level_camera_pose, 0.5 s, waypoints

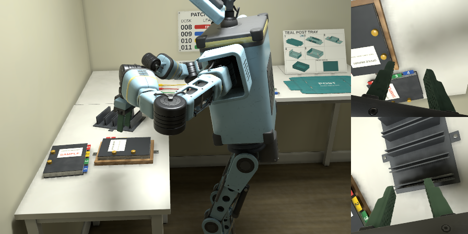R -218 707 1682, -44 90 -5, 32 20 93, 45. L -210 630 1248, -20 98 0, -35 -7 -93, 46. Base. Camera 1692, -1 43 90, 100 2 0
R446677670456590495532520593045 L447657562480598500465493407046 B500500500

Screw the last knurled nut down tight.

done
